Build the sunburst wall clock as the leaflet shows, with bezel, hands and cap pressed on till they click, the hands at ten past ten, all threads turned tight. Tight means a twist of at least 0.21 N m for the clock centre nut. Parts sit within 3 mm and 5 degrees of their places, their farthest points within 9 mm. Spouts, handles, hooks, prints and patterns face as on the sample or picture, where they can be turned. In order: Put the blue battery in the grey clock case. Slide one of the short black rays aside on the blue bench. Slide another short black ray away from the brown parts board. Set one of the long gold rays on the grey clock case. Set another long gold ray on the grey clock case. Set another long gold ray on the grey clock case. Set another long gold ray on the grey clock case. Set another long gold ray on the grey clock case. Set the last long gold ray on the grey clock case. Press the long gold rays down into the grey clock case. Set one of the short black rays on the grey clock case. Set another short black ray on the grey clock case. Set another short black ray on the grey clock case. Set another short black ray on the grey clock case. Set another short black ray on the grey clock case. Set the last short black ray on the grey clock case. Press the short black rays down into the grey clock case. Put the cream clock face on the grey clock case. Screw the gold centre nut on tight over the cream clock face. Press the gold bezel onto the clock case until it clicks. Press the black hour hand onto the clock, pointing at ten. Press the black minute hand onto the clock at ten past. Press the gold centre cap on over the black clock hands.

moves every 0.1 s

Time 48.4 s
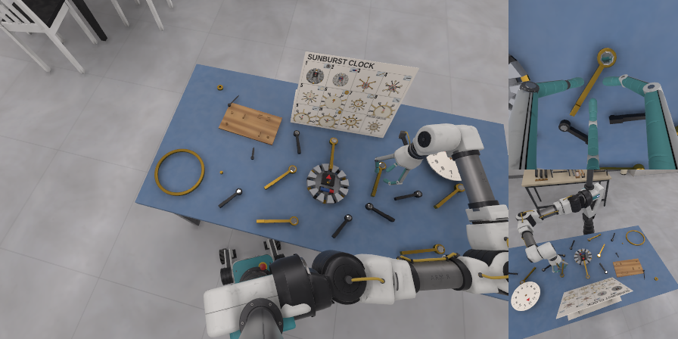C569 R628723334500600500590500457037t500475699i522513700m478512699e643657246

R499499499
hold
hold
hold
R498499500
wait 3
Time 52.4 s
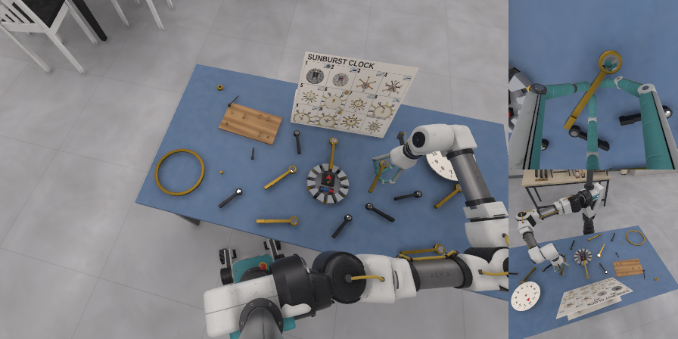C569 R625725335499600498582500443018t500489697i515508700m484507699e643656248

R466497503496545503500
R466500503497545504500
R470502503497541504500
R477505501498531504500
R484508500499521503500
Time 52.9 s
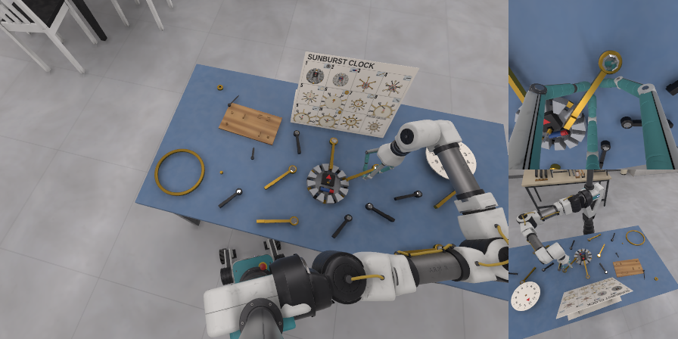C569 R612726336492600496537500407018t500489697i515508700m484507699e643657253

R491506500500511502500
R496503499
R498500499500502500500
hold
hold
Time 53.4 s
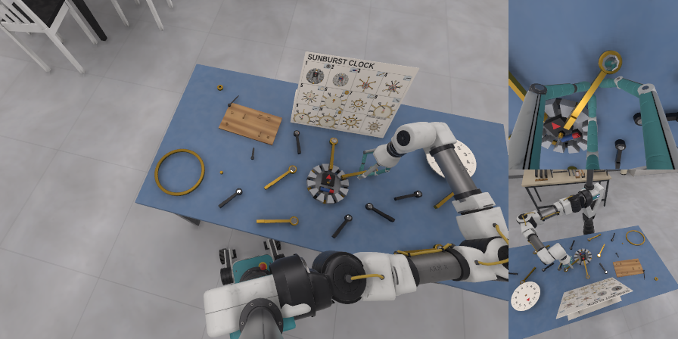C569 R610728336490599497527500404018t500489697i515508700m484507699e643656253

hold
R500500499500498499500
R501503499500496499500
R501505499
R500506499
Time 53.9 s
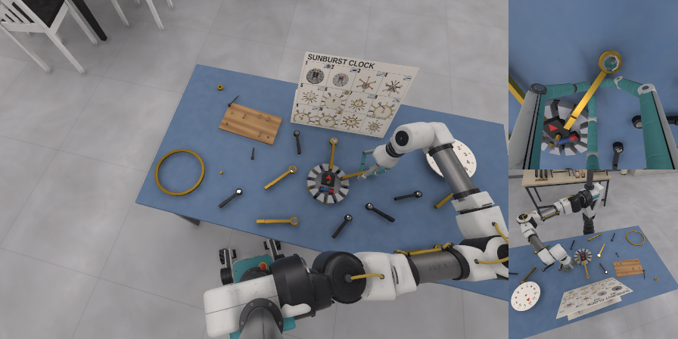C569 R610729336491600496530499405018t500489697i515508700m484507699e643656253

R500504499
R499503499
hold
hold
hold
R499499499t500506498i500501500m501501500
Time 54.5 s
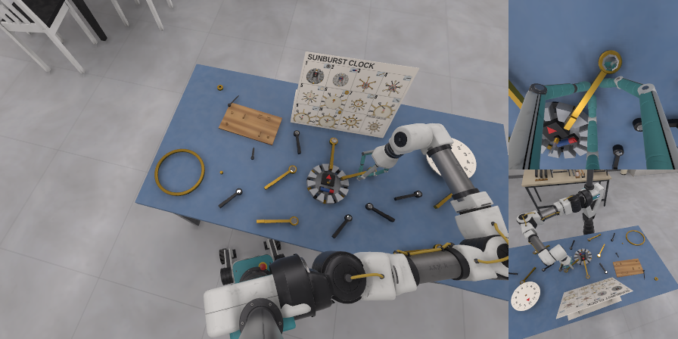C569 R610731336491600496530499405018t500489697i515508700m484507699e643656254

Rt500502499i500501500m500501500
Rt500499500m499500500
Rt500498501i501499500m498499500
R499498499t500497501i502499500m498499500
R499496499t500497500i503500500m497500500
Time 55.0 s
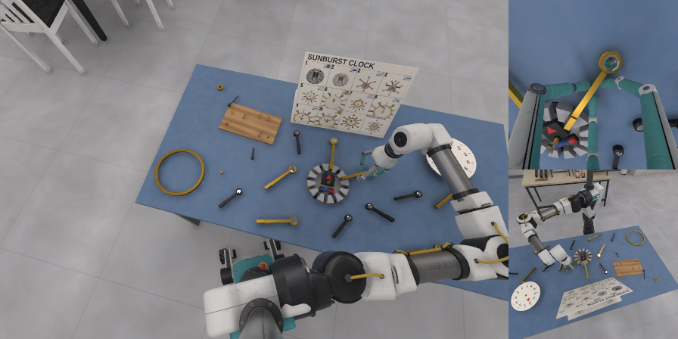C569 R610731336491600496530499405020t500487698i516510700m483509700e643656254

R499491499t500493500i505502500m494502500
R500485498t500491501i505503500m495504500
R504480497500499499500t500492502m497503500
R511478496t500495501
R525482493500498499500e501503490
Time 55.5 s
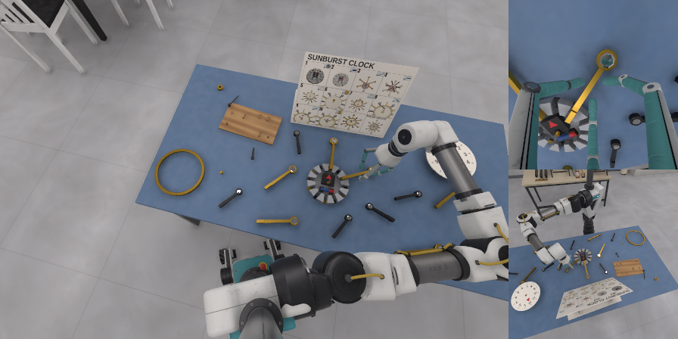C569 R611726336492600496531499405037t500476699i522512700m477512700e643656253

R539489489501497499500t500498500e501506483
R555495485501495499500t500499500
R566498482501494498500
R573499480501493498500
R576499479501493497500e500500480
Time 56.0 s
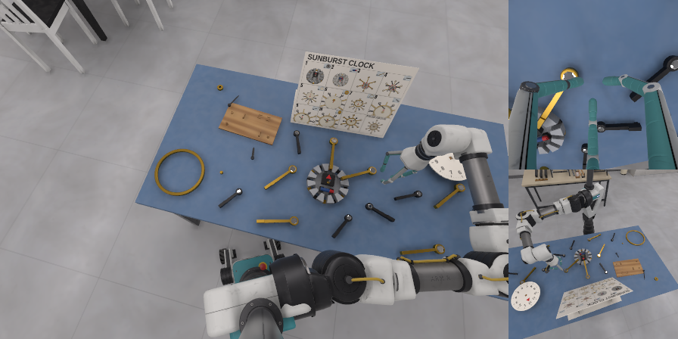C569 R631723332493600497536500407038t500475699i522512700m477512700e644657244

R577498479501493497500e499502482
R577498479501493497500e499503487
R576499479501493497500
R576498480502493497500
R576498479502494497500
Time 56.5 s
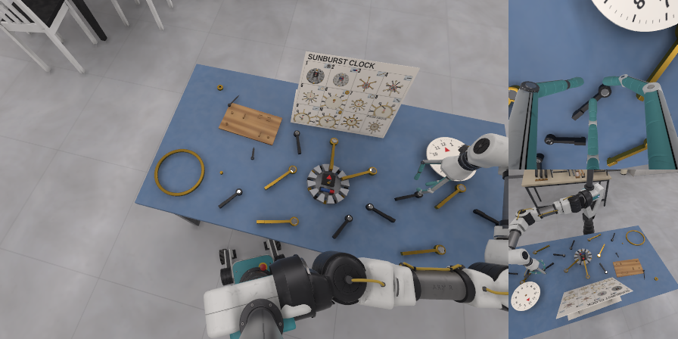C569 R663723323496600498545500411038t500475699i522512700m478512700e643657237

R575498480502494497500e501498510
R569498482501494497500e501499516
R560498484501494497500e501501519
R545499487
R530498491501497498500
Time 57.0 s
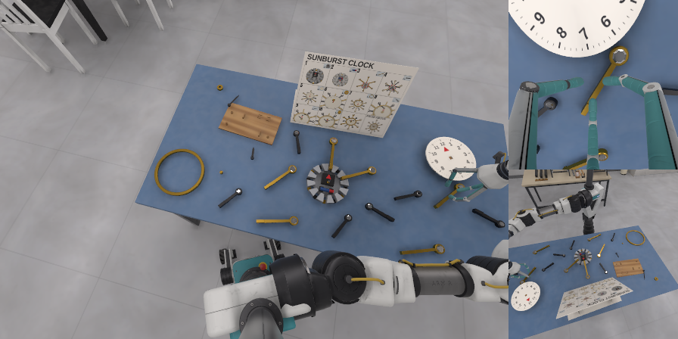C569 R694723316499600500553500415038t500475699i522512700m478512700e643657242

R515498495
hold
hold
hold
R497506498
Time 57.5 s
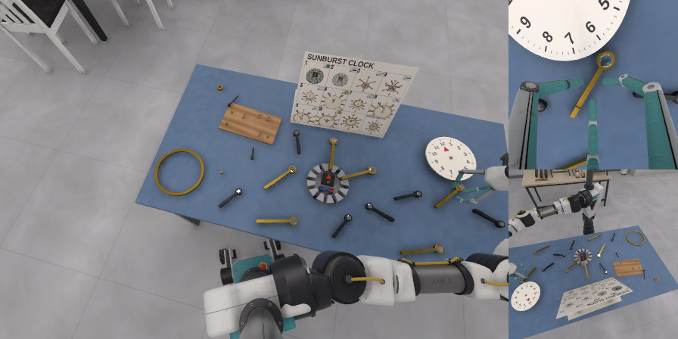C569 R698723315500600500555500416038t500475699i522512700m478512700e643656243

R497513497
R496519497500499500500
R497520498
R498518498
R498514498
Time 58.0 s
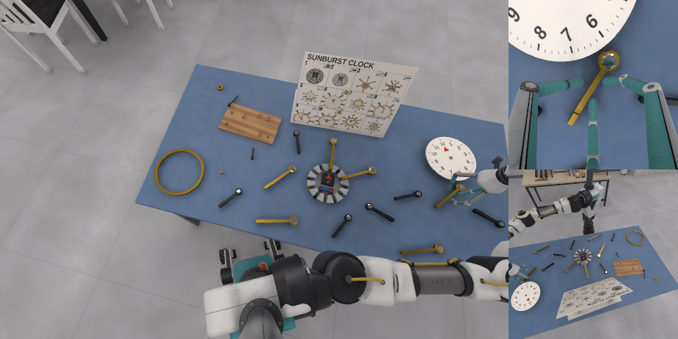C569 R698730315500600500555500417038t500475699i522512700m478512700e643657242

R499508498
hold
hold
hold
Rt500505501i501501500m507497500
Rt500511498
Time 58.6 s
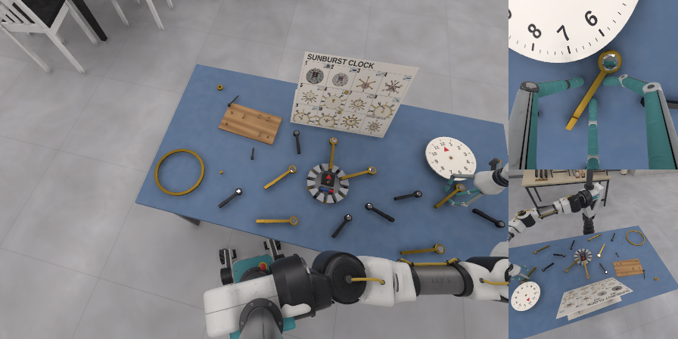C569 R698733315500600500555500417036t500476700i522512700m479512700e643658242

Rt500511497i493497500
Rt500511497i494497500
Rt500509498i494497500
Rt500508499i494496500
Rt500509497i494496499m501498499
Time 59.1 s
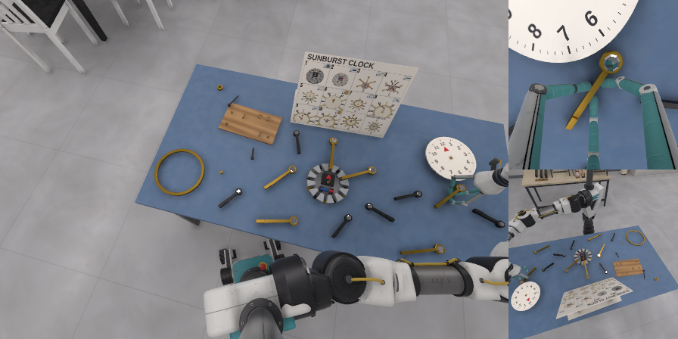C569 R698733315500600500555500417019t500490697i517510700m484510700e643658242

R498499499i493495499m501496499
Ri494493497m502494498
Rt500507498i495492497m503492498
Ri497491498m503491498
Ri498491498m504490498
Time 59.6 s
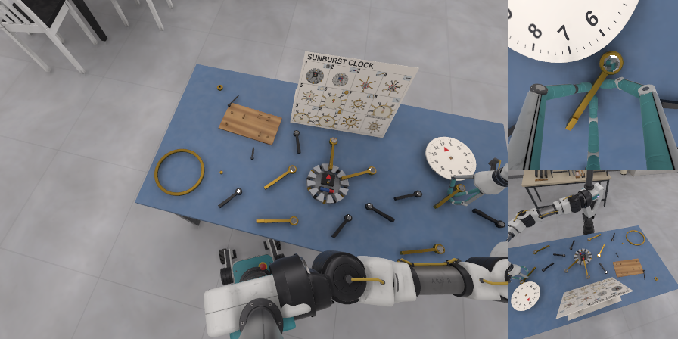C569 R698733315500600500555500417017t500491697i515510700m484509699e643658242

hold
hold
R499492499
R498485499
R492472499500497500500
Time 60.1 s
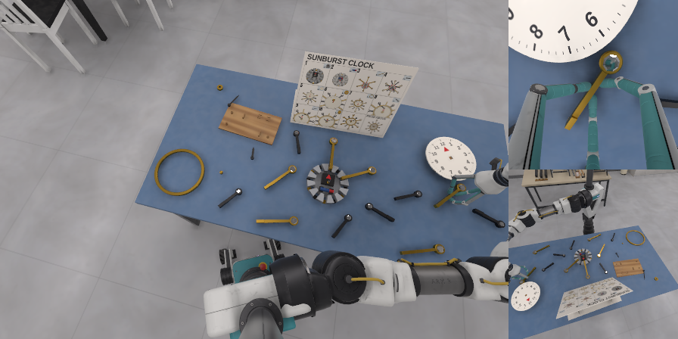C569 R698732315500600500555500417017t500490697i515509700m484508700e643657242

R484461499500493500500e500497498
R469455499500485500500e500497491
R454456500500477500500e500498487
R438466500499469501500e499498483
R427477500498464501500e498499481
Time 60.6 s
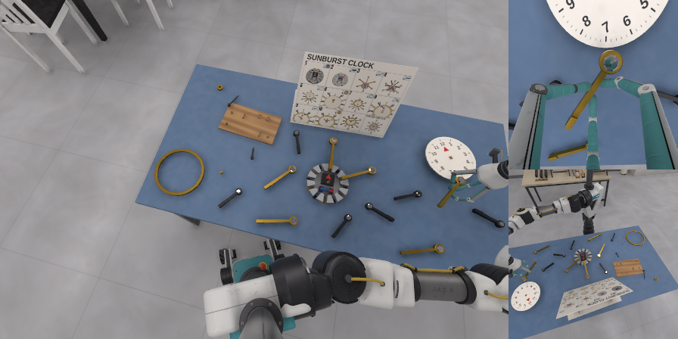C569 R684716315500600500573500431017t500490697i515509700m484508700e643656236

R421488500498461501500e498498483
R418494500498459501500e498492485
R417498501498459502500e499492491
R417499501498458502500e500496497
R417499501498459502500
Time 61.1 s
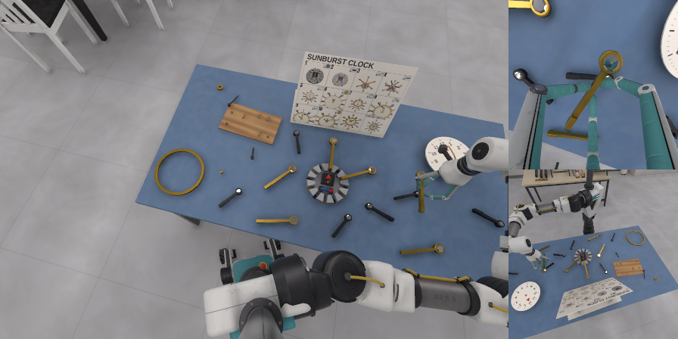C569 R652713316501600497598499482017t500490697i515509700m484508700e642654229

R418499501498459501500
R417499501498459501500e502501513
R417499501498459501500e503502519
R418499500498459501500e503503526
R418499500498459501500e503501533
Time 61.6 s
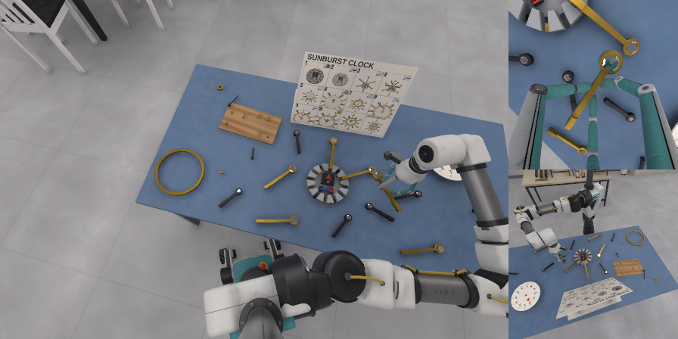C569 R621713316503600496594499535017t500490697i515509700m484508700e643654236

R418499500498459501500e502500541
R418499500499459500500e500501549
R418499500499459500500
R418499500499459500500
R418499500499459500500
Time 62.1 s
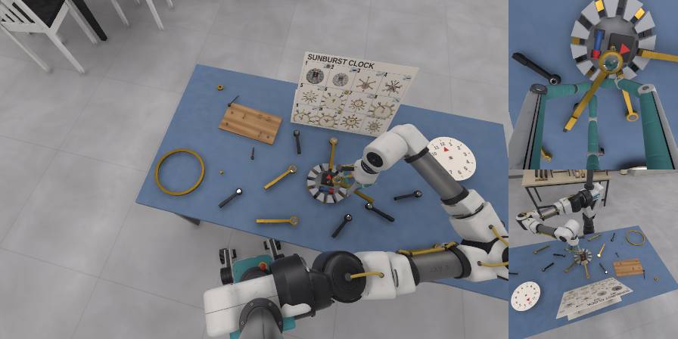C569 R585713317507600497553499585017t500490697i515509700m484508700e643654258

R418502500499459499500
R418509500499459499500
R419519499499460499500e464502584
R425529499500463500500e459503575
R435535498500468500500e460507563
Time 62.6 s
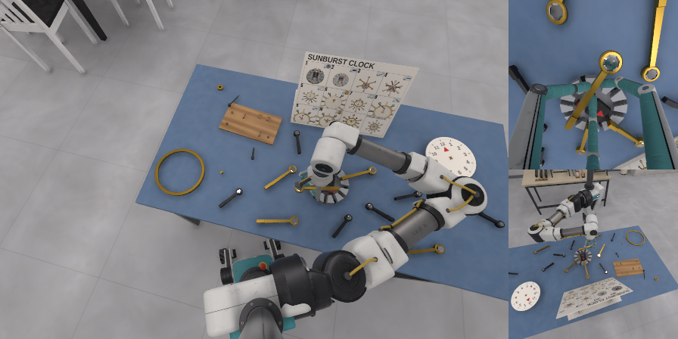C569 R552719317510600500497500600017t500490697i515509700m484508700e630654294

R451531498500476500500
R467523498500483501500
R482512499
hold
hold
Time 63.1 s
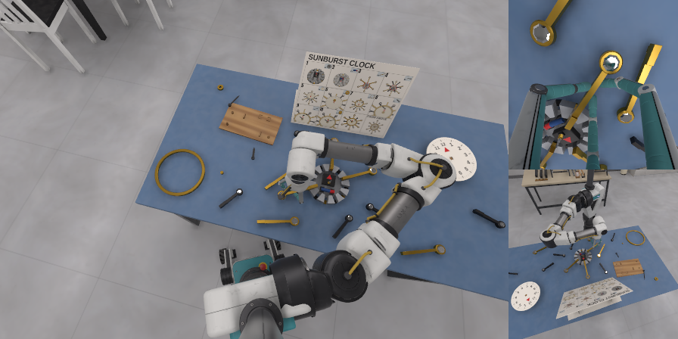C569 R539728317509600502473500596017t500490697i515509700m484508700e620657308

hold
hold
hold
R499501498502498500500
R500503497503496500500
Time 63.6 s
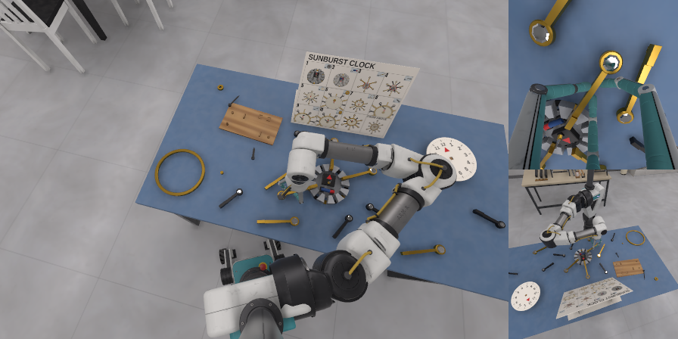C569 R539728317509600503472499596017t500490697i515509700m484508700e620657307

R500505497
R500505498
R499504499
R499503499
hold
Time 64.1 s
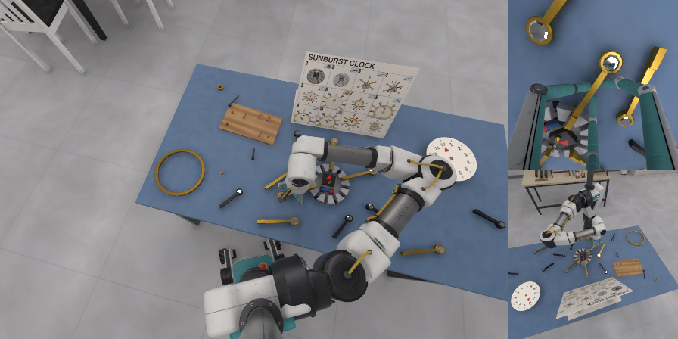C569 R539730316509599505470498595017t500490697i515509700m484508700e620657307

hold
hold
R499500499t500507498i500500499m500501500
Rt500502499i500500499m500501500
Rt500499500i500499500
R499498499t500498500i501499500m499499500
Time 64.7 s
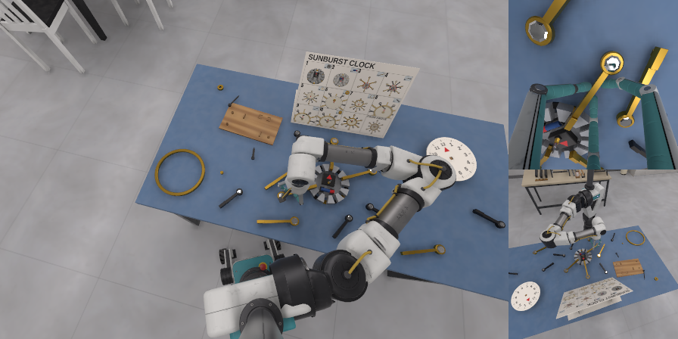C569 R539731316509599505470498595019t500490697i516511700m484510700e620658307

Rt500497500i502499500m498499500
R499496498t500497500i503500500m497500500
R499492498t500493501i505502500m495502500
R499487499t500490502i505503500m494503500
R497481503500498500500t500491502m497503500
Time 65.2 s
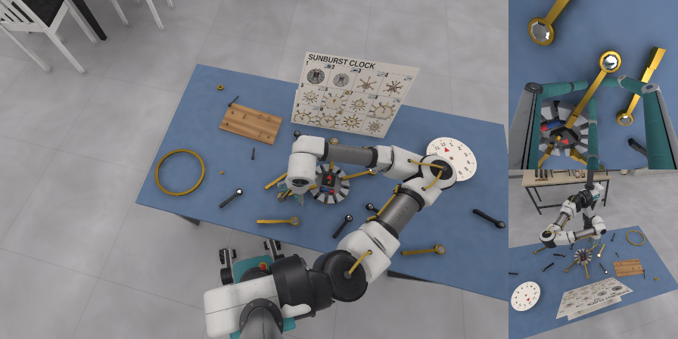C569 R539730316509599505470498595029t500483698i520511700m480511700e620657307

R494478508500496501500t500494501m499501500
R488482519498490502500
R483489529497486504500
R479495537496481504500
R478498540496480505500
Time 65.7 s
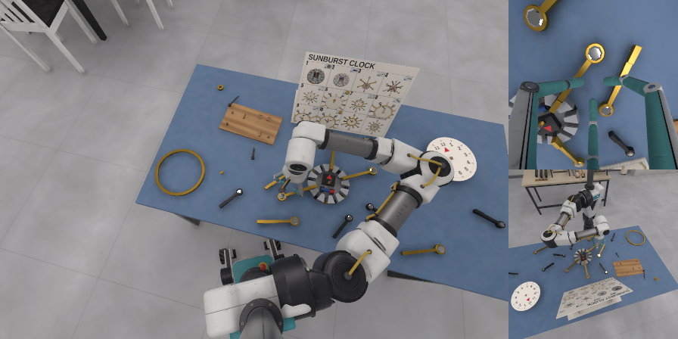C569 R534723325505600503457499590038t500475699i522513700m478513700e618656310

R481499534497483504500e490500510
R486499524498488503500
R492499513499493502500
hold
hold
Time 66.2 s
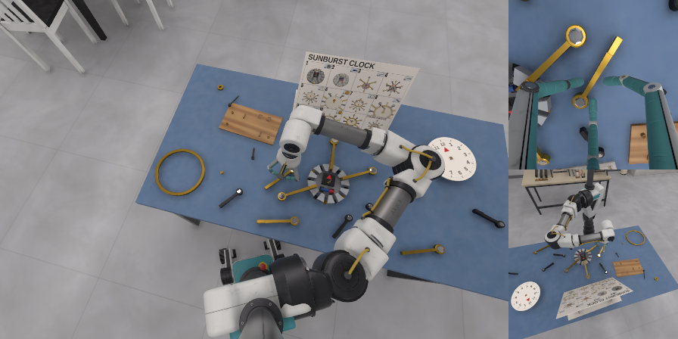C569 R528723335500600500442500581038t500475699i522513700m478513700e614656314

hold
hold
hold
R501505498
R501512498
R502519498
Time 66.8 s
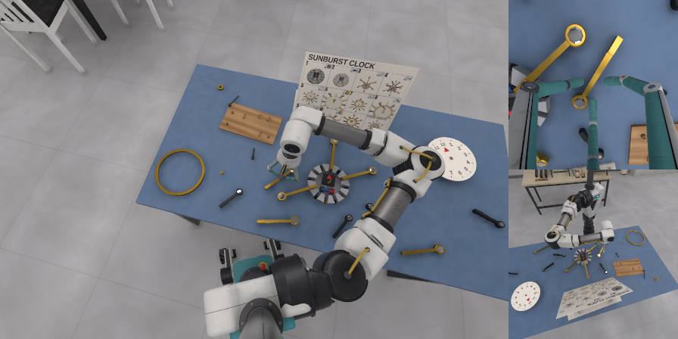C569 R528724335500600500442500581038t500475699i522513700m478513700e614657314

R501521498
R500519498
R499514499
R499508499
hold
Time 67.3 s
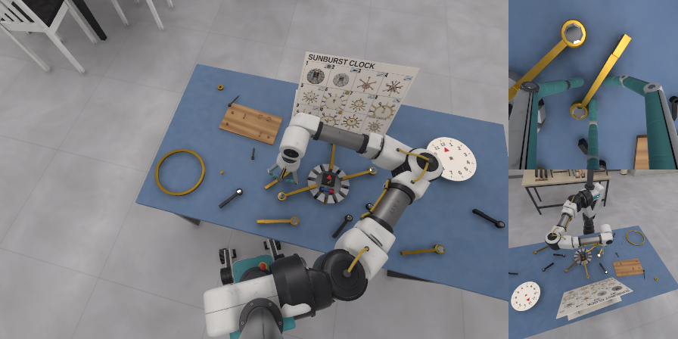C569 R529733334500600500442500581038t500475699i522513700m478513700e615660313

hold
hold
Rt500505501i494496500m503499500
Rt500511498m502500500
Rt500511497i494497500m506497500
Rt500511497m506497500
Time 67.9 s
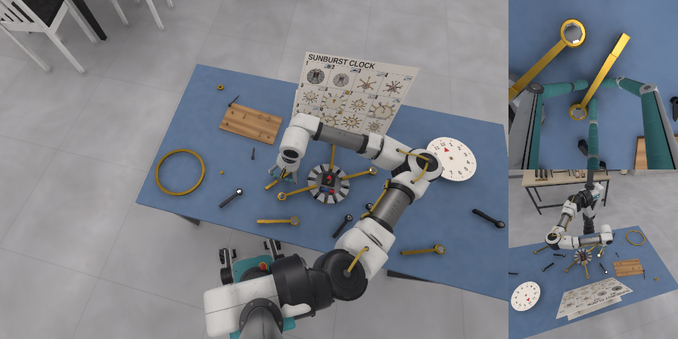C569 R529733335500600500442500581025t500485698i517510700m480512700e615660313

Rt500509498m506496500
Rt500508499m505497500
Rt500509497i499498499m505496499
Ri499496499m505495498
Ri498493498m504494497
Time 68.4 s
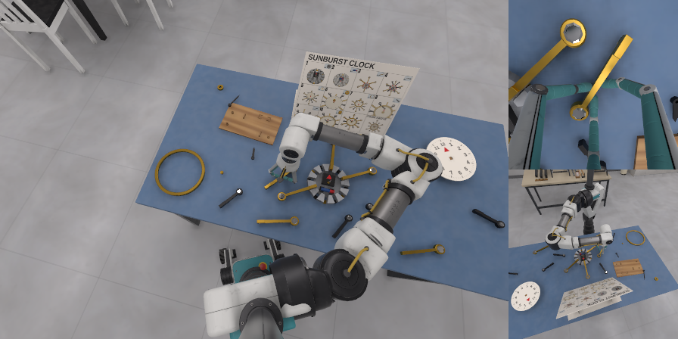C569 R529733335500600500442500581018t500491697i516511700m485510700e615660313

Ri498491498m502493497
Ri497490498m502492498
Rt500507498i496490498m501491498
hold
hold
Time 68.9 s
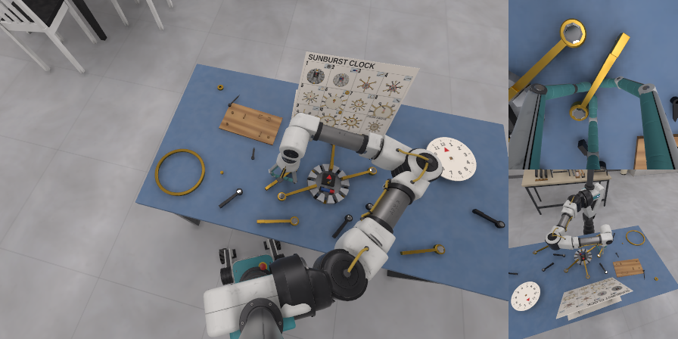C569 R529733335500600500442500581017t500490697i515508699m484508699e615660313

R499492499
R500485498500501499500
R505471496500504500500
R512462492500508500500
R527455486500515501500
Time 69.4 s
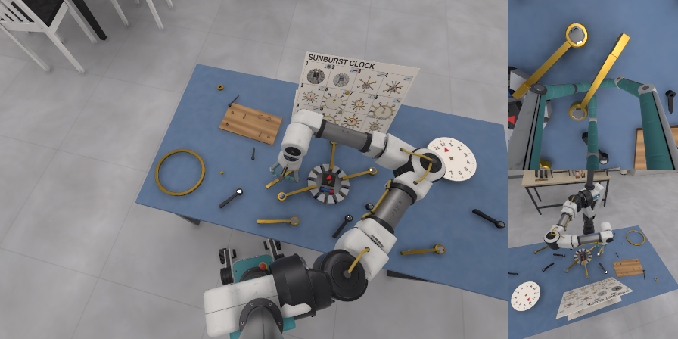C569 R530726334500600500445500583017t500489697i515508699m484508699e616657312

R541456479500522501500
R556466473499530502500
R566478467499536502500
R572489465499539502500
R573495463499540502500
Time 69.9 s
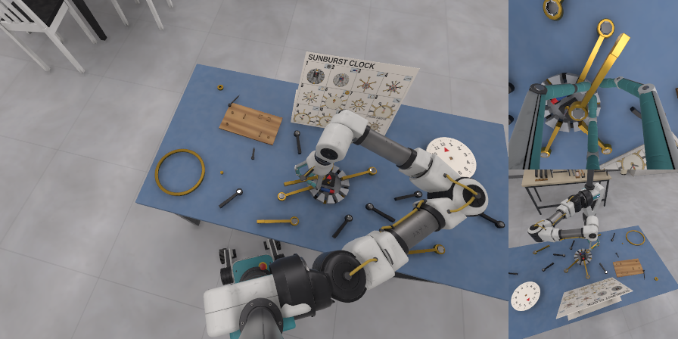C569 R550713325497600500478499597017t500489697i515508699m484508699e634654286

R572498463500540502500e536501389
R572501463500541502500e524502385
R572508463501541502500e512505382
R571518463501540502500e501505382
R566528466501537502500e491505394
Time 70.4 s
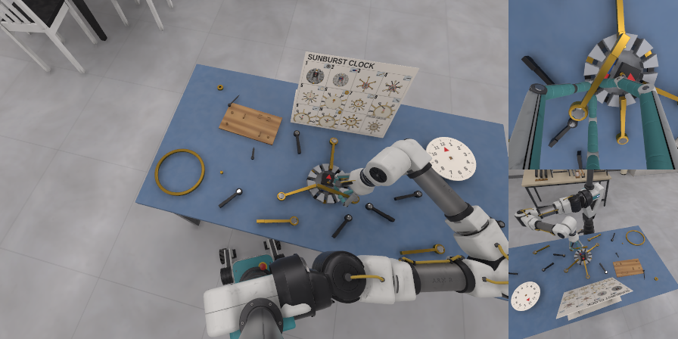C569 R582716310494600504541499591017t500489697i515508699m484508699e644655240

R558535470501532502500
R544532478501524501500
R529524484501516500500
R515512491500509500500
hold
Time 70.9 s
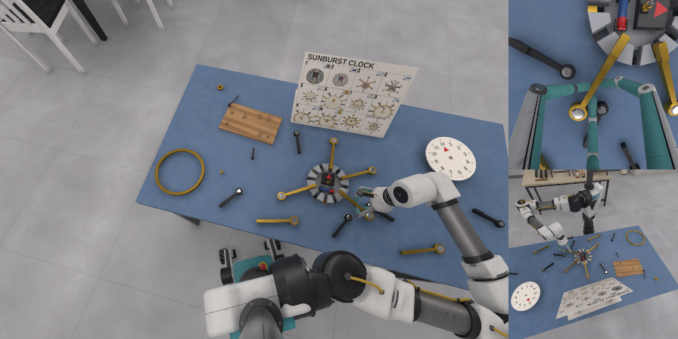C569 R600727301493600507569500573017t500489697i515508699m484508699e639655214

hold
R499499500500500499500
R499499499
hold
hold
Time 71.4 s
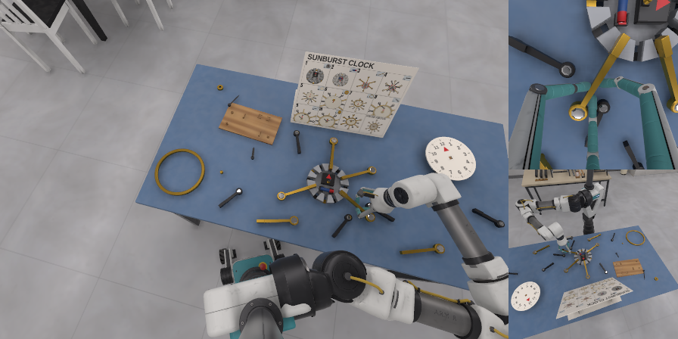C569 R601728301494600507570500572017t500489697i515508699m484508699e639655213

R499501501501501500500
R499503502
R499506502
R499506501
R499505500
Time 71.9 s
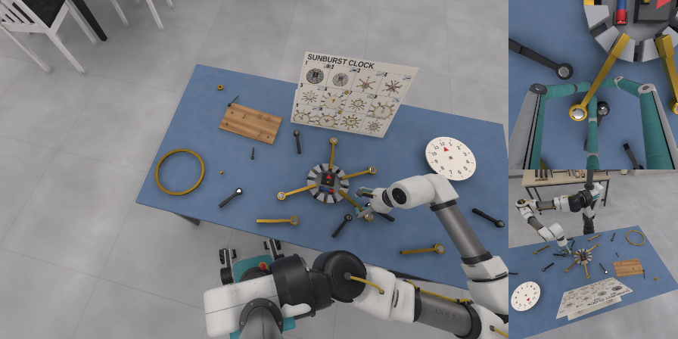C569 R601730302494600507570499571017t500489697i515508699m484508699e639655214

R499503500
hold
R499500499
hold
hold
R499500499t500504499i500501500m500501500
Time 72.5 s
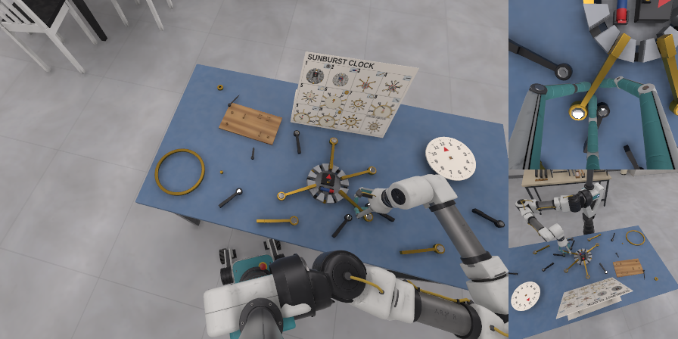C569 R601731302494600508570499571017t500489697i515508699m484508699e639655214

Rt500499500i500499500m500501500
Ri501500500m499500500
R499498499t500498500i502500500m498499500
Rt500498500m497500500
R499496499t500497500i503501500m497501500
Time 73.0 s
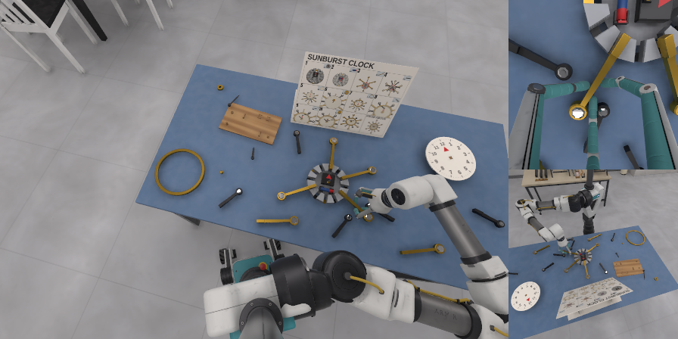C569 R601731302494600508570499571022t500487697i517510700m483509699e639655214

R499493499t500491501i506503500m494503500
R499488499t500490502i505503500m496503500e500503496
R499479499i503502500m498502500e500503496
R499471500t500496501e500503499
R499471499
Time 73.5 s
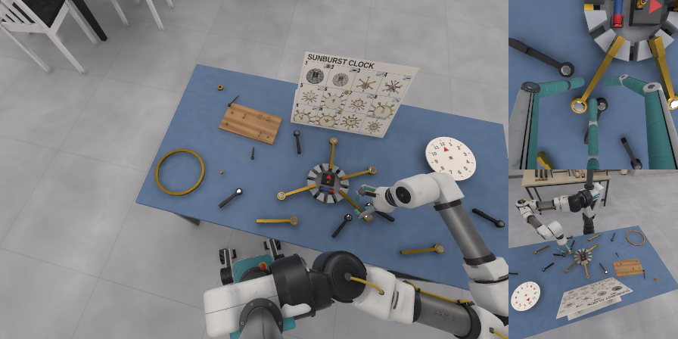C569 R601725302494599508570499571037t500476699i522513700m478513699e639656213

R499477500500500500500
hold
R499493499
R499497499
hold
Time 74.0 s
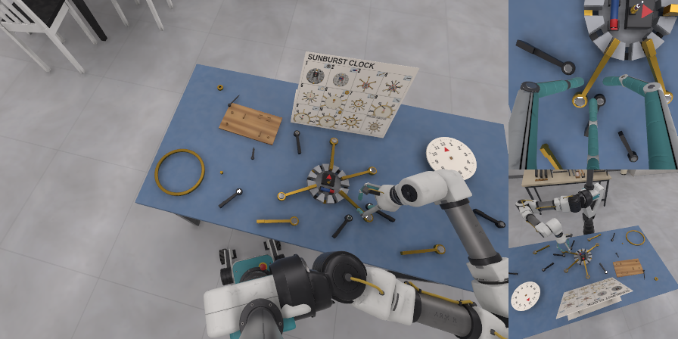C569 R601719301493599508570499571038t500475699i522513700m478513699e639655213

hold
B499499500
B495495500
B488486500
B479475501
B470465501
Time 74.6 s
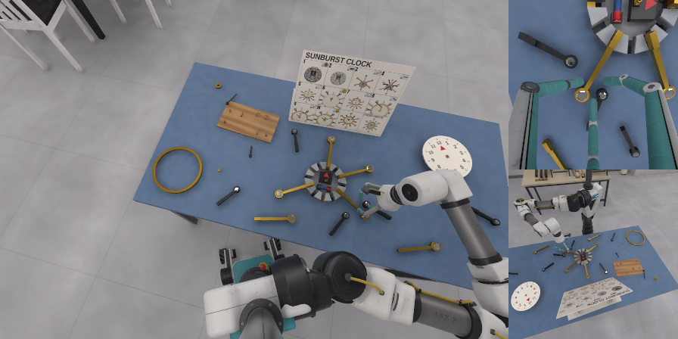C569 R603719301494600508570499571038t500475699i522513700m478513699e644655212

B463458501
B459453500
B456451500
B456451501
B457453501
